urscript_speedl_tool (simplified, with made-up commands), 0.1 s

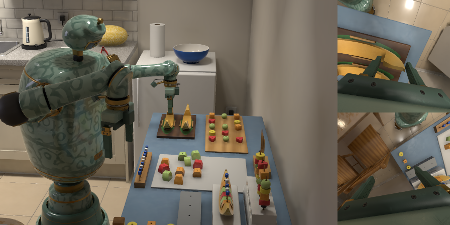R -140 591 1235, 0 100 0, 41 0 91, 110. L 14 860 2240, 1 100 -3, 7 2 100, 67. Base. Camera 1721, 0 37 93, 100 -1 0

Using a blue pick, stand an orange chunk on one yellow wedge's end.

right: speedl(in_tool([0.000, 0.000, 0.000, 0.00, 0.00, 0.00]), a=5)
right: rq_move(0)
left: speedl(in_tool([0.000, -0.001, -0.040, 0.00, 0.00, 0.00]), a=5)
left: rq_move(100)
set_base([0.000, 0.000, 0.00])
